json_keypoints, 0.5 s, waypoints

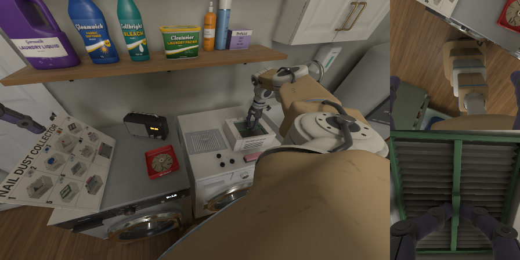R 247 -705 106, -4 4 -100, -82 56 5, 1, tips 0 -8 146, 0 10 146. L 399 95 486, 0 0 -100, 0 -100 0, 126, tips 0 75 146, 0 -74 147. Base. Head -45 44. Camera 74 -63 645, 51 -51 -70, -71 -71 0
{"right": {"points": [251.3, -709.6, 225.6, 255.9, -711.2, 105.2, 238.1, -699.1, 106.3], "thumb": [0.0, -8.5, 145.8], "index": [0.0, 9.6, 146.4]}, "left": {"points": [398.8, 94.6, 605.7, 398.5, 21.9, 485.5, 398.5, 168.0, 485.8], "thumb": [0.0, 74.6, 146.0], "index": [0.0, -74.1, 146.5]}, "base": [0.0, 0.0, 0.000], "head": [-0.784, 0.769]}

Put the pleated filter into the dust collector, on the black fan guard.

{"right": {"points": [251.5, -709.4, 225.6, 259.0, -713.0, 105.1, 235.6, -697.0, 106.5], "thumb": [0.0, -13.2, 146.0], "index": [0.0, 14.3, 146.7]}, "left": {"points": [398.7, 95.0, 605.7, 398.3, 22.1, 485.7, 398.4, 168.2, 485.8]}}
